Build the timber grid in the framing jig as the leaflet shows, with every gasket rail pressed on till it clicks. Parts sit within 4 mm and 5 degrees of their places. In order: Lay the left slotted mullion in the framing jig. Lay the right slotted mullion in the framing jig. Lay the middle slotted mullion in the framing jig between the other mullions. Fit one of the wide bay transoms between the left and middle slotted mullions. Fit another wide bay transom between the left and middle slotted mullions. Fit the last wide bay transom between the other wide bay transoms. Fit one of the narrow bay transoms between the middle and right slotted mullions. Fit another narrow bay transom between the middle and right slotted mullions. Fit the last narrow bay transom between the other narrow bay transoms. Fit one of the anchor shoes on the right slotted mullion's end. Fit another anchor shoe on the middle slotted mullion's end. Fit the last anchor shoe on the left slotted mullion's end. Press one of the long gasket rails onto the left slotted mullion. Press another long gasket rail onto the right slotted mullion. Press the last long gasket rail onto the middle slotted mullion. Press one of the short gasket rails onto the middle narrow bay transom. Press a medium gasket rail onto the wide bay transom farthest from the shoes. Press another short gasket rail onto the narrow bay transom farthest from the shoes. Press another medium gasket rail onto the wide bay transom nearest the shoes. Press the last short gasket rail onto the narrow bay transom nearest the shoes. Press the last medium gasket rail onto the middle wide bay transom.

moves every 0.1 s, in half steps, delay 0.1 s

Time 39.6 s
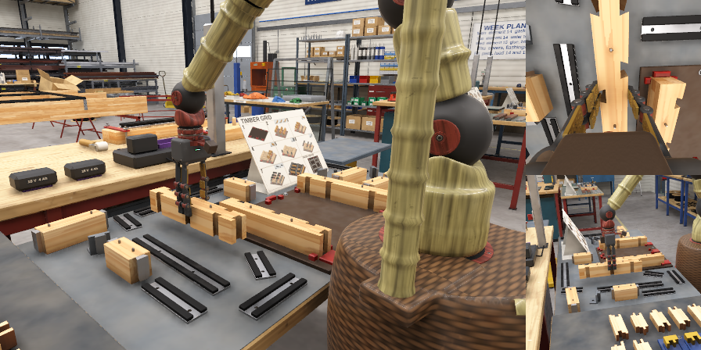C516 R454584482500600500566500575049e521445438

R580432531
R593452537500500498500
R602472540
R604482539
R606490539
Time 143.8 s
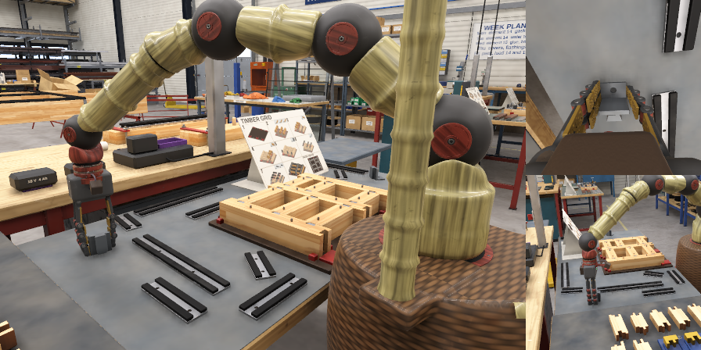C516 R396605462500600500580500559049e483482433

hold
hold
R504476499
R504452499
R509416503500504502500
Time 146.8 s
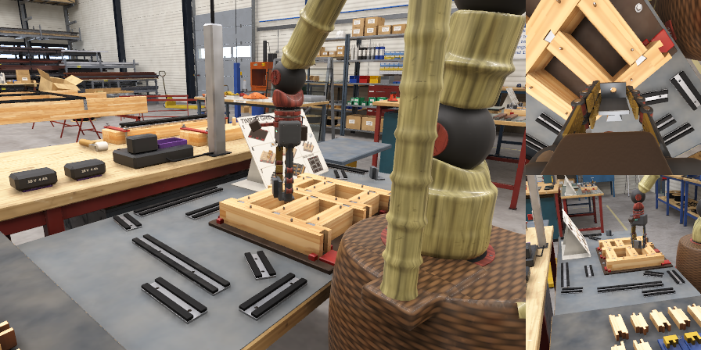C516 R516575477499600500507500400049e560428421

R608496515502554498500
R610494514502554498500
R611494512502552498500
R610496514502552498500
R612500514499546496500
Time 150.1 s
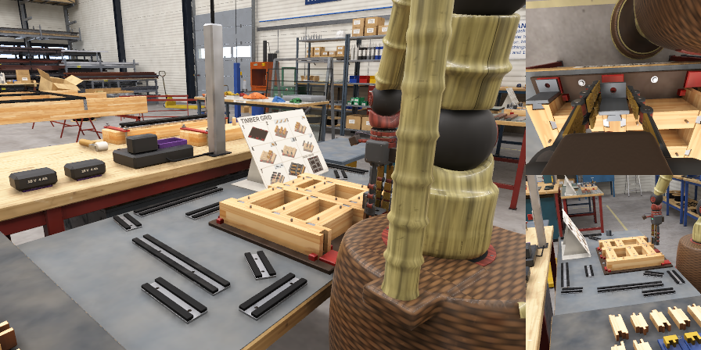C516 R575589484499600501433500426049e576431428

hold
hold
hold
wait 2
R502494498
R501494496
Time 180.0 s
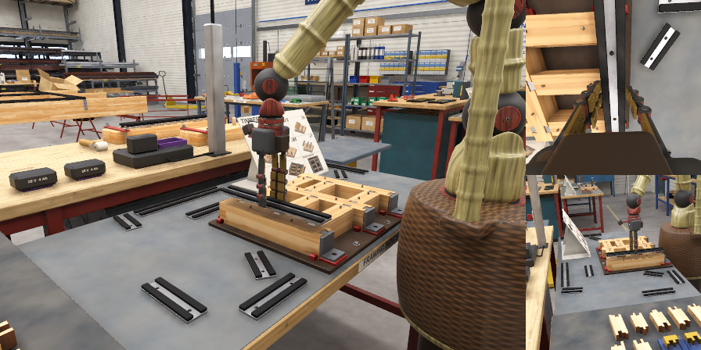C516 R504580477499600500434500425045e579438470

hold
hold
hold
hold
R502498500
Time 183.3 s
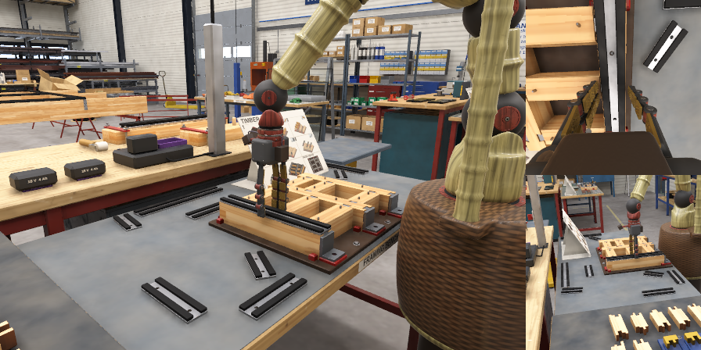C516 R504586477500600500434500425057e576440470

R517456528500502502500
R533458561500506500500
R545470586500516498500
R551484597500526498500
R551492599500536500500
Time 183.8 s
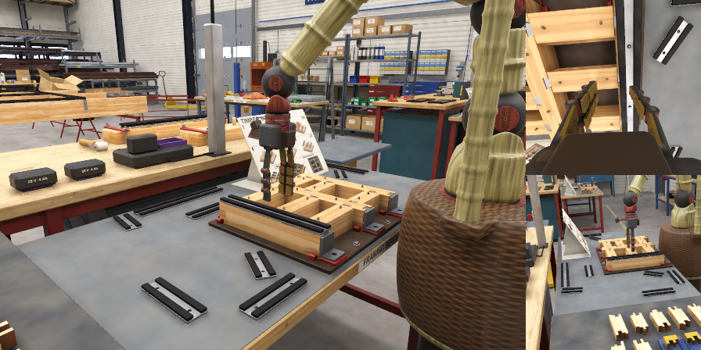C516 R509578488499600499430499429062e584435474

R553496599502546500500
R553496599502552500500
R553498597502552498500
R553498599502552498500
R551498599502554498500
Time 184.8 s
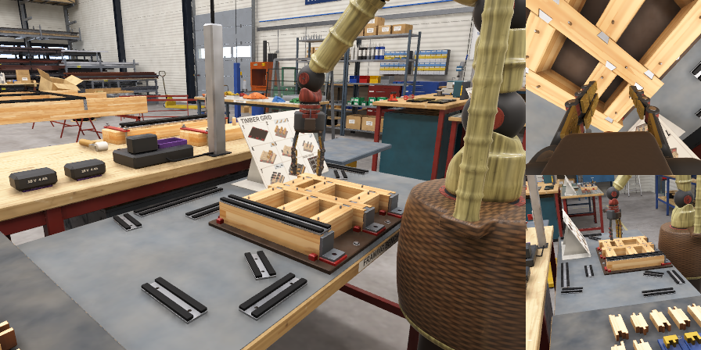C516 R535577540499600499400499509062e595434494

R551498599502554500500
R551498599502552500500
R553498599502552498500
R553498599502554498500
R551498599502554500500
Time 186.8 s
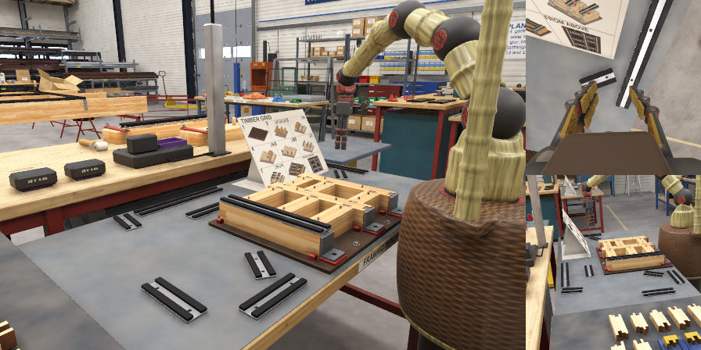C516 R584577646499600499543501590062e610467552

R472520586504534499500
R460542563502522500500
R468566538502512500500
R482572513
R492552501
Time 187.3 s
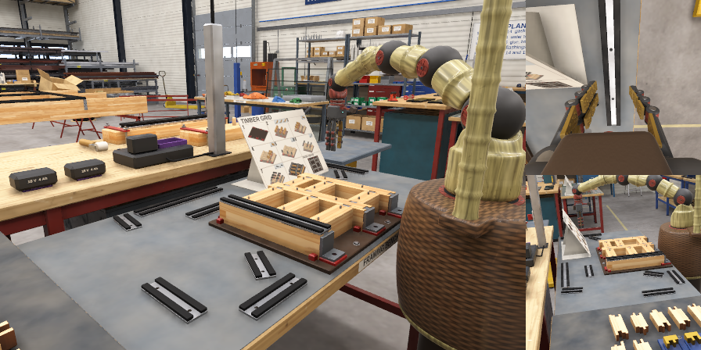C516 R579586667500600499566501575062e606493567

R497526496
R499510494
hold
hold
hold
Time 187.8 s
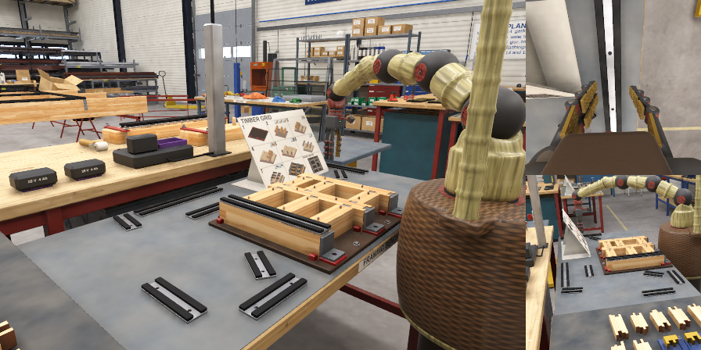C516 R579594667499600500566500575062e606498568

hold
hold
R497494492
hold
Re496528501
hold
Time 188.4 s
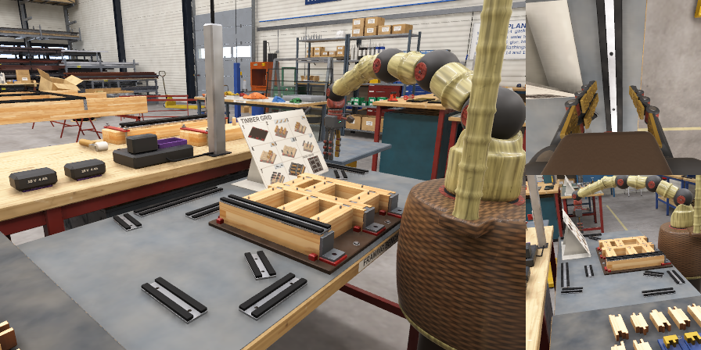C516 R578594667499600500566500575062e605497568

hold
R501498494
R501508492
R501520492
R499532492
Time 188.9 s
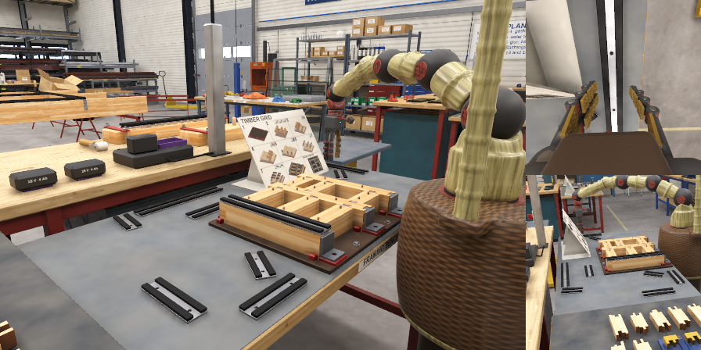C516 R578595666499600500566500575062e605498568

R499536494
R501530494
R501520496
hold
R499500496
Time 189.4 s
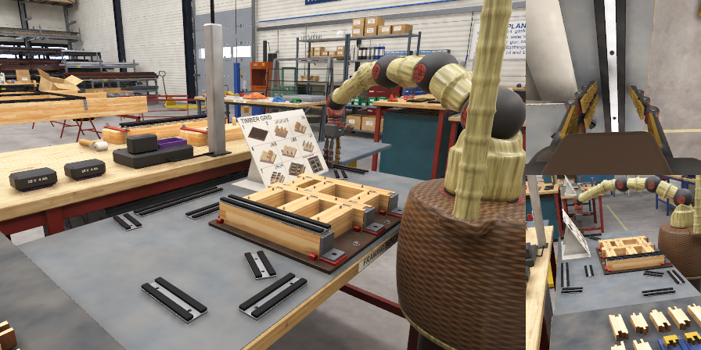C516 R578604666499600500566500575062e605502568

hold
R501496496500500500471
R501496496
hold
hold
hold
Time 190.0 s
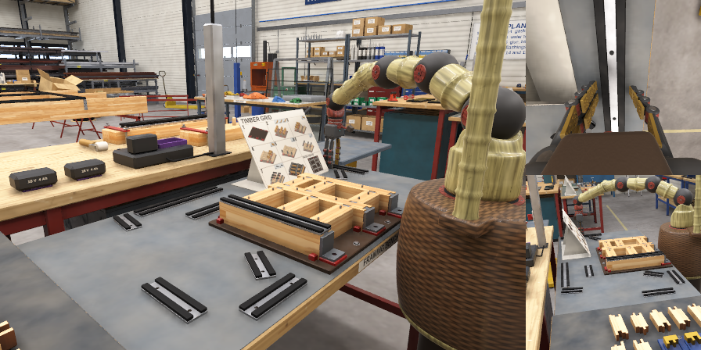C516 R578604666499600500566500575061e605502569

hold
hold
hold
hold
hold
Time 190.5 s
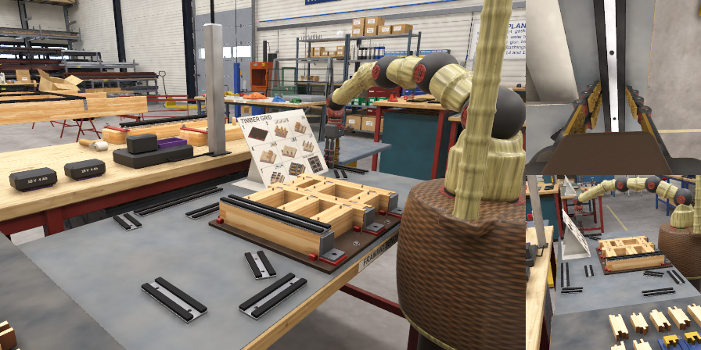C516 R578604666499600500566500575045e605502569

hold
hold
R499476496
R501454496
R505420493502500500500
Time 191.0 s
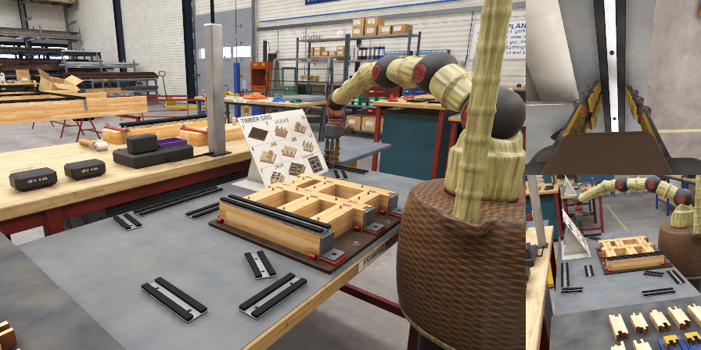C516 R578603666499600500566501575045e605502568

R512400486
R524392474
R538402459
R554420444
R566440434
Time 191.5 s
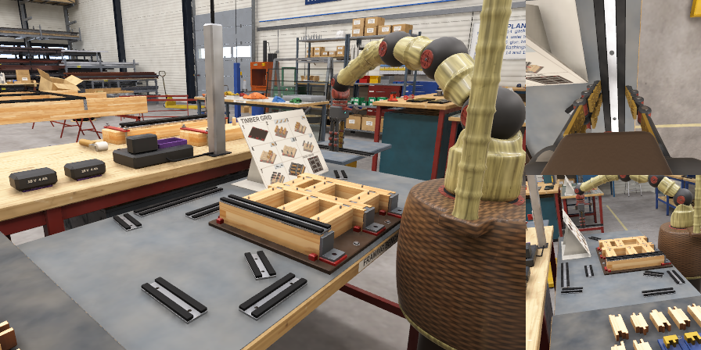C516 R583581661499600501566499575045e609482562

R575462427
R574478423
R569488416
R558492407
R540494398
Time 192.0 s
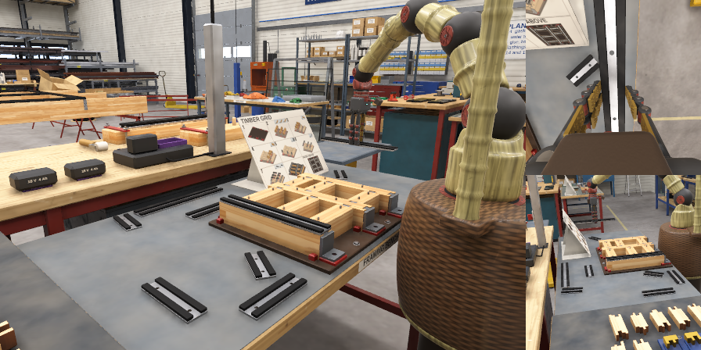C516 R601573643499600501566500575045e619459547

R520494391
R500494389
R484494391
R470494393
R463494397
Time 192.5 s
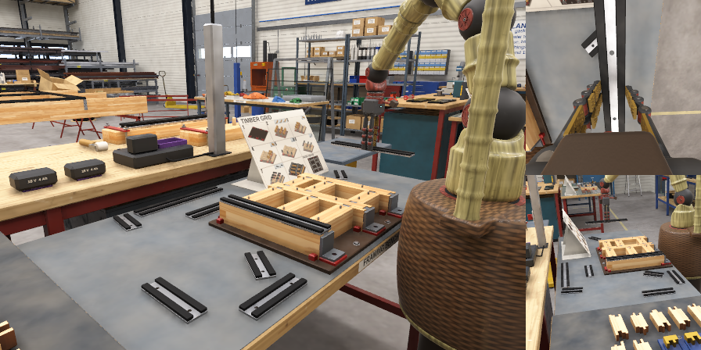C516 R606573615500600502566499575045e621444529

R455496398
R449496401
R443496404
R440494405
R438494407
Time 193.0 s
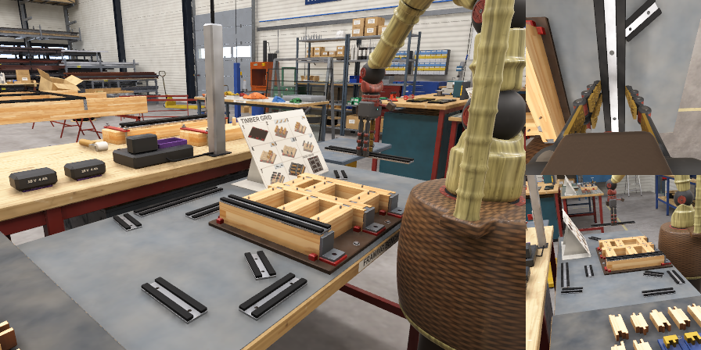C516 R594573589500600501566499575045e618436512

R438494407
R438496409
R438498407
R438500409
R441506411
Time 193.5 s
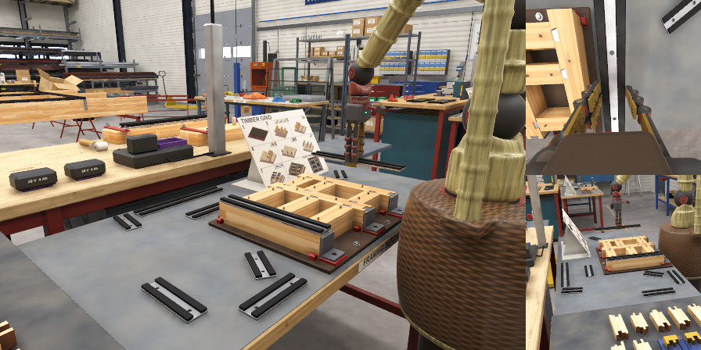C516 R578573565500600501566499575045e614431498

R446516418
R456526432
R473530460
R489528486
R500516498
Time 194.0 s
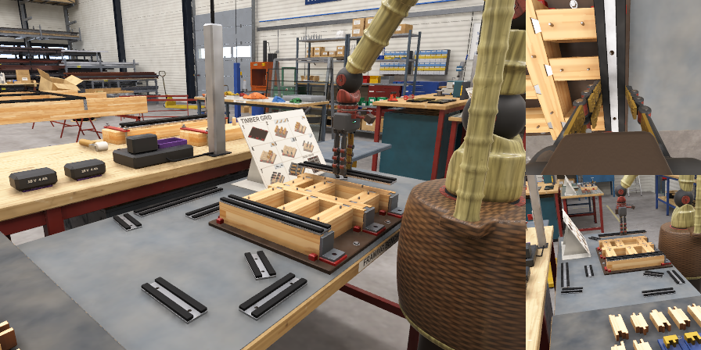C516 R565579546500600501566499575045e610432492

R502504500
hold
hold
hold
hold
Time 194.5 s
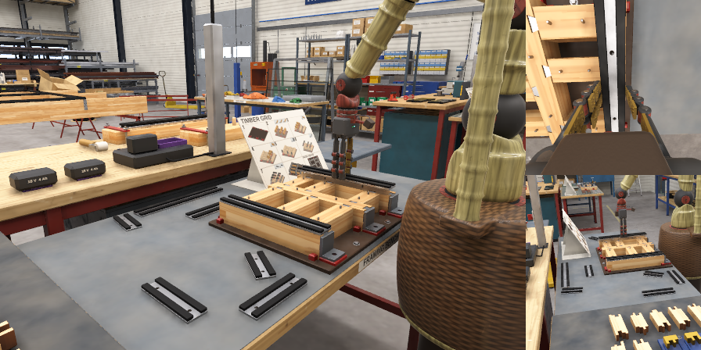C516 R565582546500600501566500575045e608433493

R502496502
R505496503
R505496503
hold
hold
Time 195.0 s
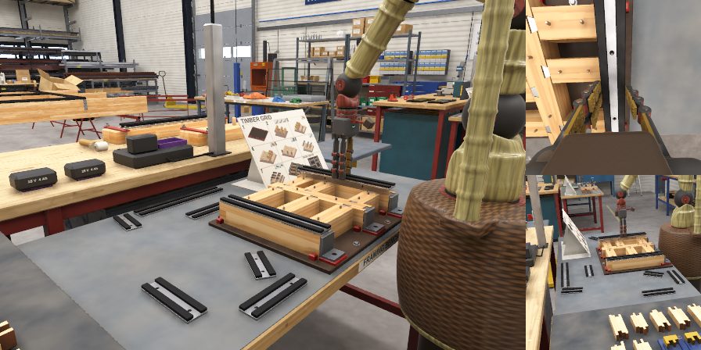C516 R565582547500600500566500575045e608433494

hold
R504498497
R506502497500502500500
R506506497
R504506497
R502506498
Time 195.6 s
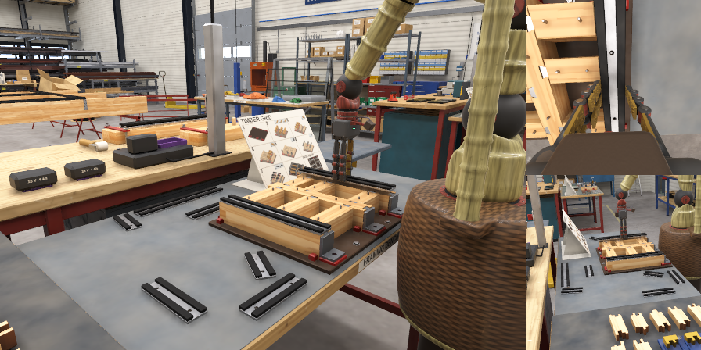C516 R565583546500600500567500574045e608433494

R502504500
R502504500
R502506500
R502506500
R504506499
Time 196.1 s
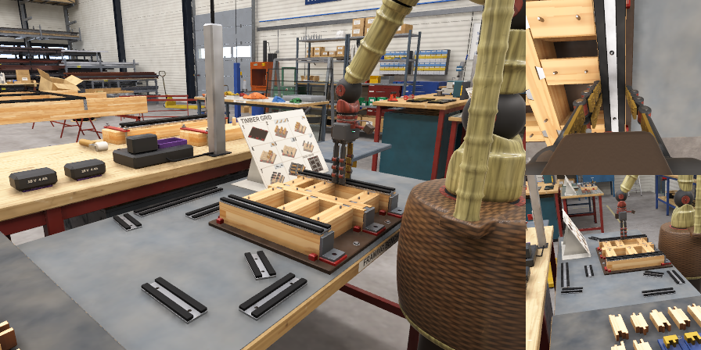C516 R565586546499600500567500574045e607434496

R502512500
R502516500
R502520500
R502524500
R502496500
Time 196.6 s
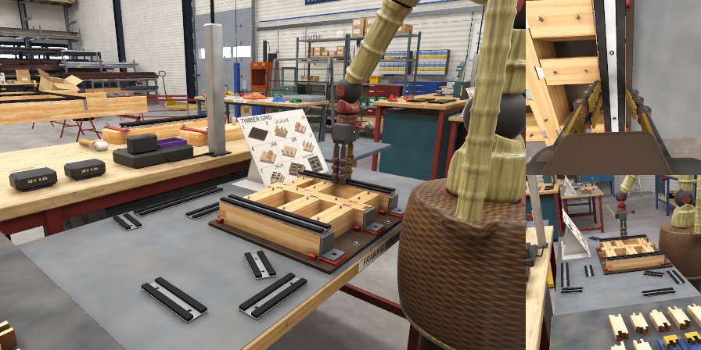C516 R565586546499600500567500574045e606435497

hold
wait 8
R502496500500500500513
hold
hold
hold
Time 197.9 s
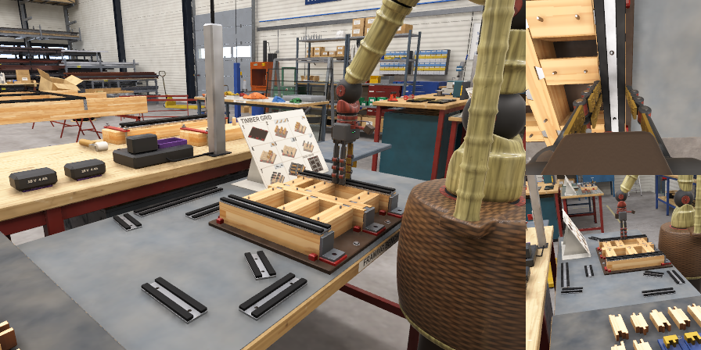C516 R565586546499600500567500574045e607434496

hold
R504498497
hold
hold
R502494500
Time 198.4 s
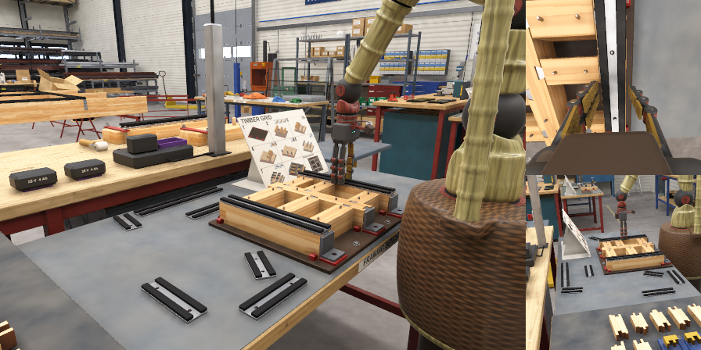C516 R565586546500600500567500575058e607434496

R502480500
R502462500
R502450500
R504452499
R502470500
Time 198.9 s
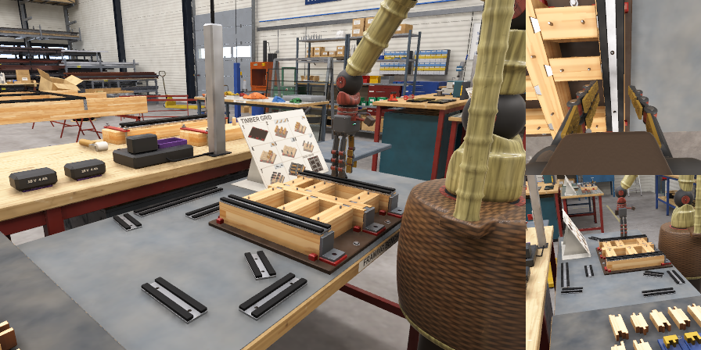C516 R565578546499600500567500575058e609432492

R502488502500500500500
hold
R502498500
hold
hold
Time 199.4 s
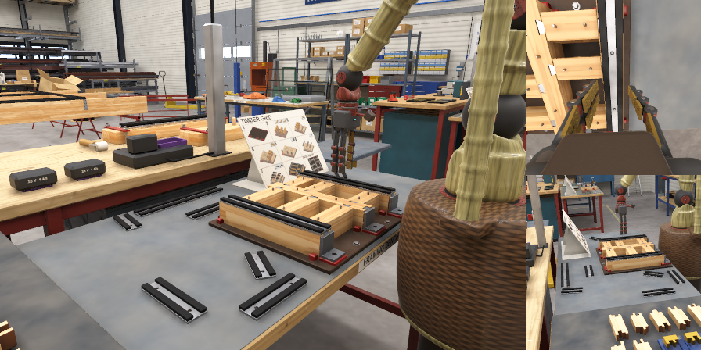C516 R565576546500600500567500575058e611430491

hold
R504496499
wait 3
B500502500
B498508500
B495518500
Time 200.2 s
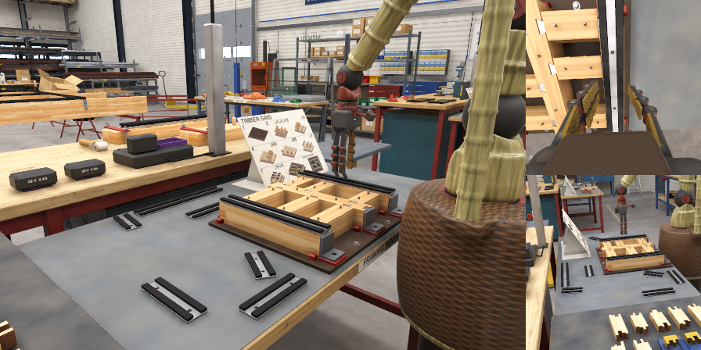C516 R565576546499600500567500575058e611430490

R499496494 B493529500
B491538500
B489545500
B488550500
B487553500
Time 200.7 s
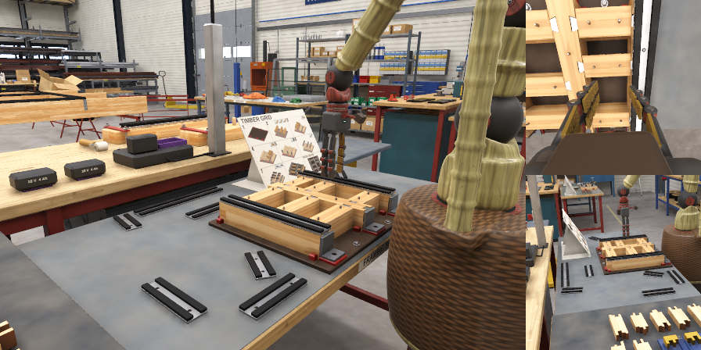C516 R553576531499600500567500575058e600430477

B486554501
B487553501
B488549500
B490543500
B491535500
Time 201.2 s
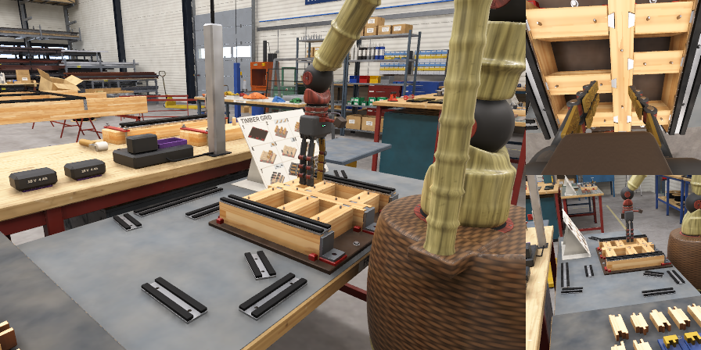C516 R534576510500600501567500575058e582430456

B494526500
B496515500
hold
hold
hold
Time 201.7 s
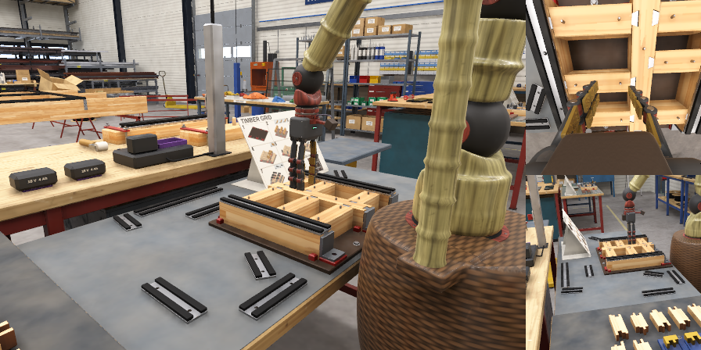C516 R528576503500600501567500575058e574430447

hold
hold
hold
hold
hold
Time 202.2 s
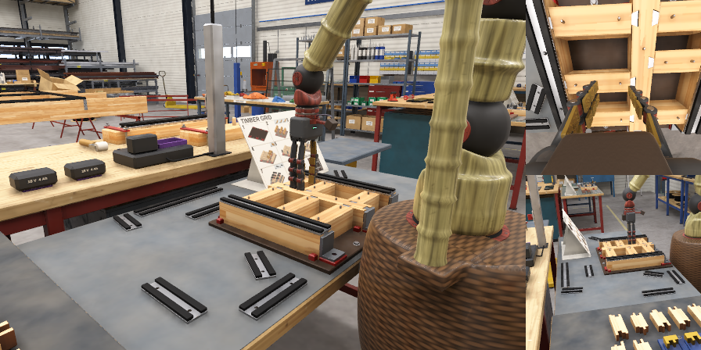C516 R528576503500600501567500575058e574430447

R494480503500500500505
R481464509500502500500
R451462524500510500500
R427472536500518500500
R416482544500528500500
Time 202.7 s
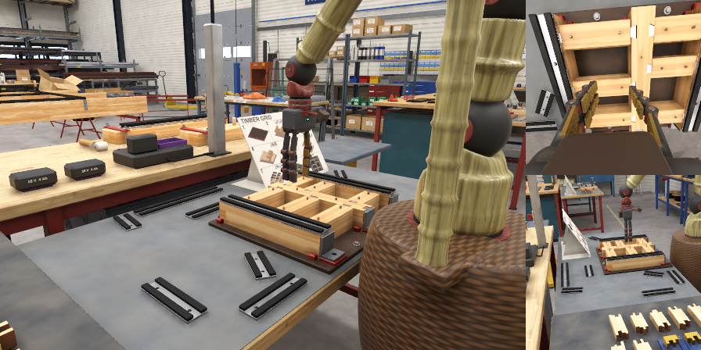C516 R521570506500600501570500571063e573430447

R418488542500536502500
R421492539500540502500
R421494537500540502500
R421496539500538502500
R421496539500538502500
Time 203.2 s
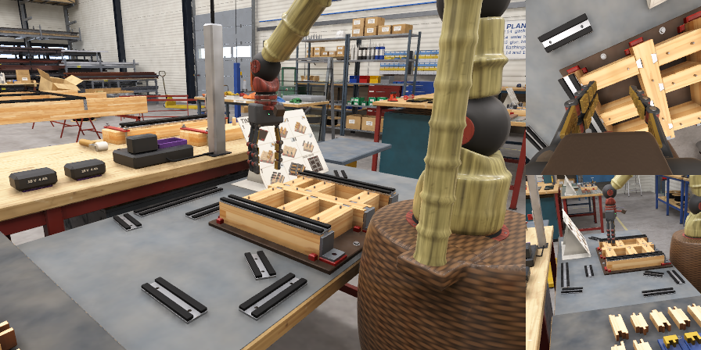C516 R499568517500600500590500544063e560435457

R419496540500540502500
R419496540500540502500
R421496539500538502500
R421496539502538502500
R421496539502540502500
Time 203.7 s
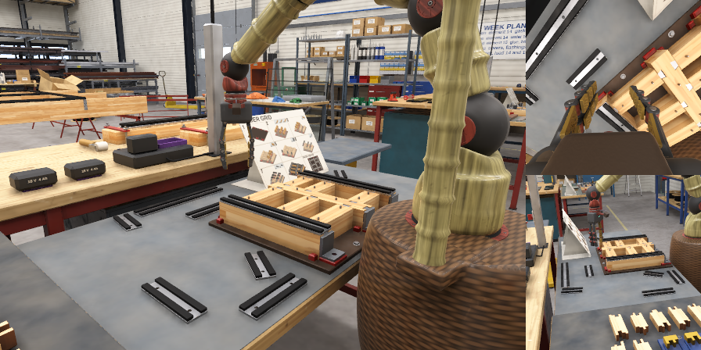C516 R477568528501600500599500510063e546444467

R421496539501540504500
R421496539501538504500
R421496539500538502500
R421500539502538502500
R421506539502538502500
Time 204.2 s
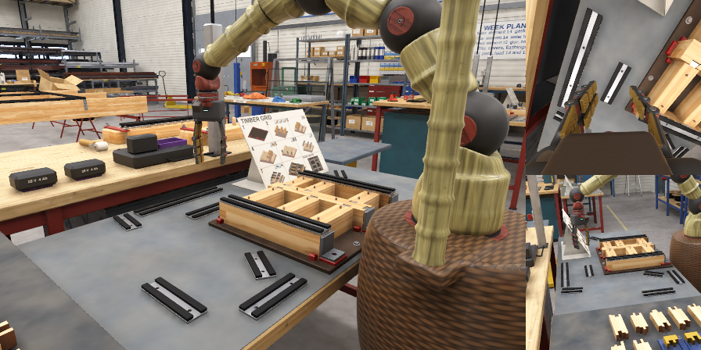C516 R455568539500600500597500474063e532457475

R423516537500540502500
R427526536500540502500
R433544535502538502500
R442562530503534504500
R459578521501526504500
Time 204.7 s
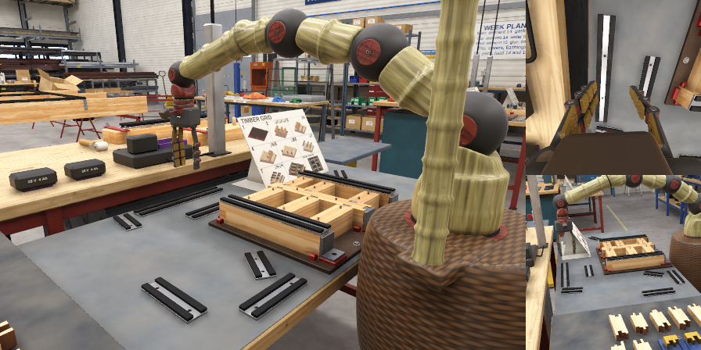C516 R435576548501600500581500442063e517480484

R476582512500514502500
R490566504
R500544500503500504500
R504516499503500504500
R506502499
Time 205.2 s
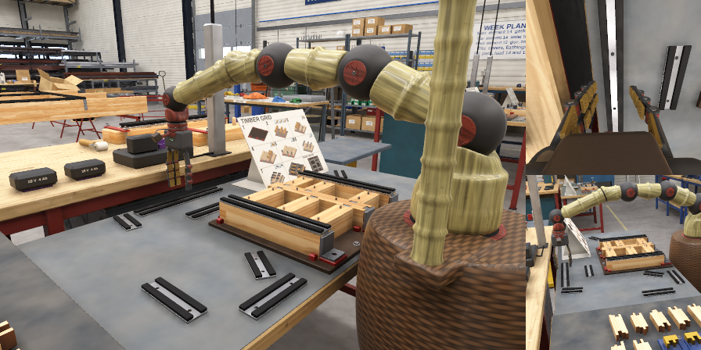C516 R429593551500600500575500434063e511498488

hold
hold
R504498497
hold
hold
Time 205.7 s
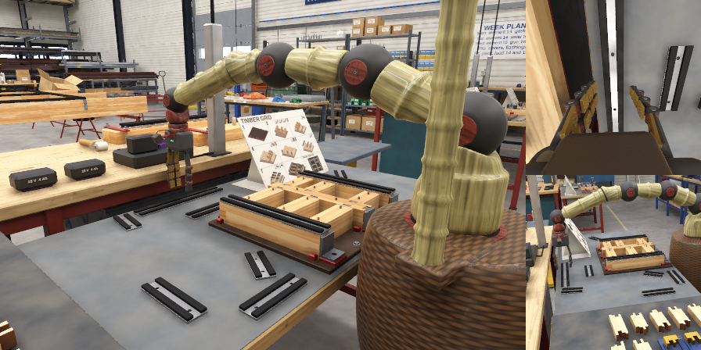C516 R429594551499600500575501434063e511498488

R506494497
hold
hold
hold
R503510495
R501524494
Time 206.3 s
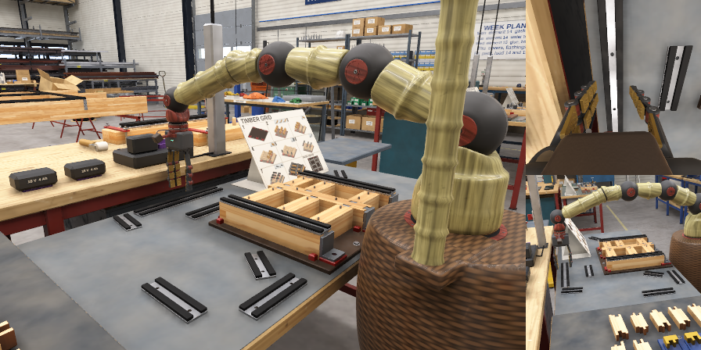C516 R430593551499600500575501434063e511497488

R503536493498500500500
R502536498
R504530499
R504522499500500500500
R504508497
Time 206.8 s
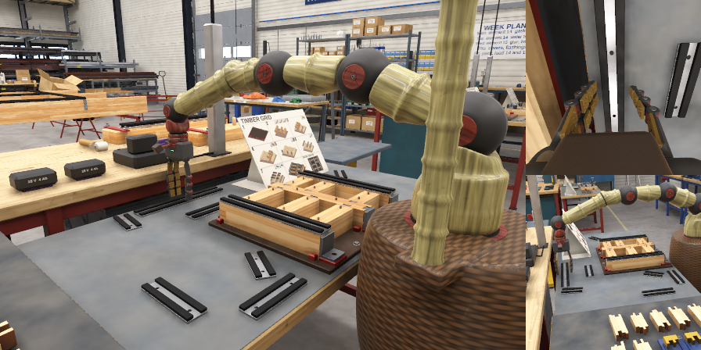C516 R429602550499600499575500434063e510503489

hold
hold
R506496499500500500470
hold
R504496499
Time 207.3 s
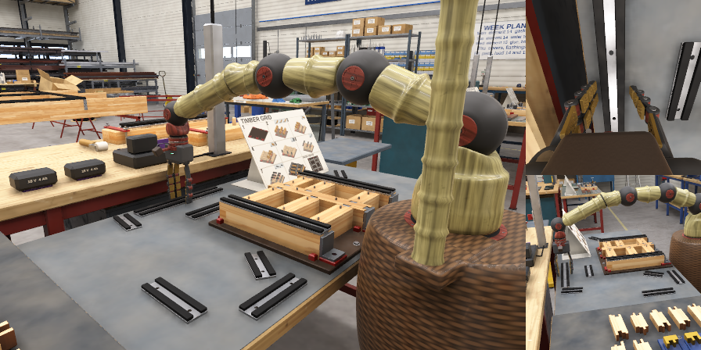C516 R429604550500600499575500434063e510504489

hold
hold
hold
hold
hold
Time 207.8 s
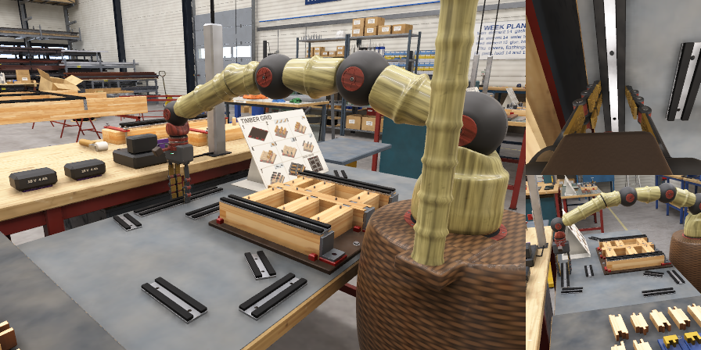C516 R429604550500600499575500434045e510505489

hold
hold
hold
hold
R506476497
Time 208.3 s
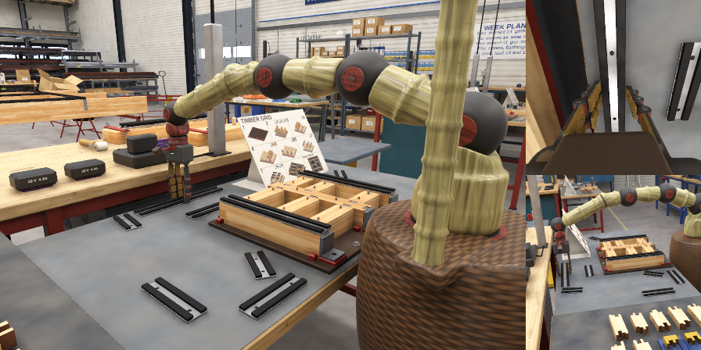C516 R429604550500600499575500434045e510505489

R506452497
R510420498502496502500
R519400495500490502500
R535398488500478500500
R548406486500470500500
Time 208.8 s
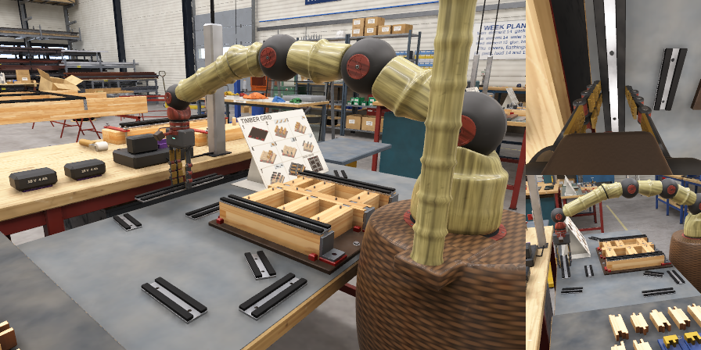C516 R432588550499600500579501438045e513493487

R564426481500464498500
R575440477500462498500
R585460474500462498500
R589472473498464500500
R591482473498464498500
